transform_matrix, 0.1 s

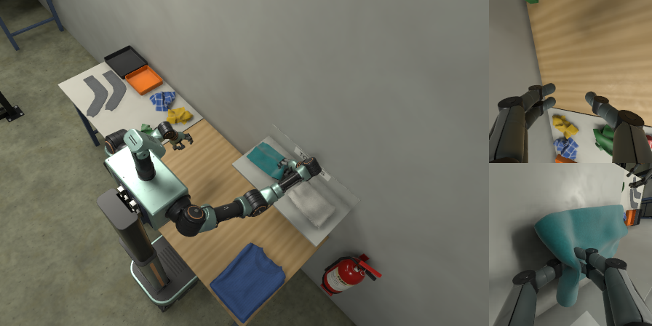R 663 -257 442, 0 57 -82, 0 82 57, 2, tips 0 -8 142, 12 11 145, -12 12 146. L 429 265 289, 41 -7 -91, -89 16 -42, 44, tips 0 31 146, 12 -30 147, -12 -30 147. Base. Camera -190 -628 1944, 41 30 -86, 71 -69 10
right matrix: -1.000 -0.001 0.000 0.663 -0.001 0.819 0.574 -0.257 -0.001 0.574 -0.819 0.442; gripper: 0.002; thumb: 0.000 -0.008 0.142; index: 0.012 0.011 0.145; middle: -0.012 0.012 0.146
left matrix: -0.174 -0.894 0.414 0.429 -0.985 0.158 -0.073 0.265 0.000 -0.420 -0.907 0.289; gripper: 0.044; thumb: 0.000 0.031 0.146; index: 0.012 -0.030 0.147; middle: -0.012 -0.030 0.147
base: 0.000 0.000 0.000

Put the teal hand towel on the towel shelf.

right matrix: -1.000 0.000 0.001 0.663 0.000 0.819 0.574 -0.258 -0.001 0.574 -0.819 0.441; gripper: 0.000; thumb: 0.000 0.017 0.126; index: 0.012 -0.011 0.134; middle: -0.012 -0.012 0.134
left matrix: -0.172 -0.894 0.414 0.429 -0.985 0.156 -0.074 0.265 0.002 -0.421 -0.907 0.290; middle: -0.012 -0.030 0.146
